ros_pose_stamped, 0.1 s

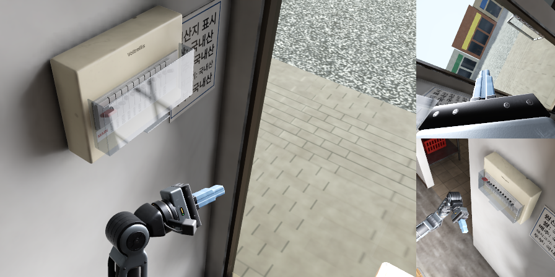R 747 -234 1403, -32 -94 -6, -57 24 -78, 0. Camera 428 329 2133, 40 -63 -66, -82 -57 6
pose: {position: {x: 0.7473, y: -0.2342, z: 1.4031}, orientation: {x: 0.124, y: -0.717, z: 0.602, w: 0.329}}
gripper: {position: 0.0000}

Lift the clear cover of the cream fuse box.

pose: {position: {x: 0.7387, y: -0.2388, z: 1.4198}, orientation: {x: 0.052, y: -0.639, z: 0.682, w: 0.353}}
